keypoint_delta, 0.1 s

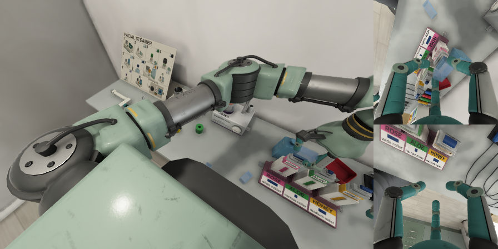R 486 404 -4, 0 100 0, 77 0 -63, 48, tips 0 -32 146, 27 16 146, -27 16 146. L 370 396 165, 0 100 0, -44 0 90, 44, tips 0 34 147, 19 -11 144, -29 -18 147. Base. Camera 603, 0 81 59, 100 0 0

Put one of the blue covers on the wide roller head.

R500500500503500497496500503t500500500i500500500m500500500 L501501500505499485492499512t500491498i500500500m508511497 B500500500
